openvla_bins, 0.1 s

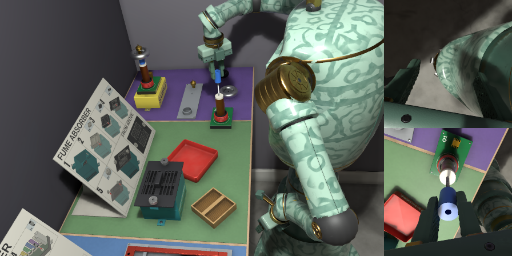R 92 -196 1299, 13 76 63, 91 -35 23, 23. L 265 334 1244, -11 48 87, 85 -41 33, 71. Base. Camera 1750, -13 -76 -64

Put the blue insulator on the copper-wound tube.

128 129 130 128 128 128 0 128 128 128 128 128 128 165 128 128 128
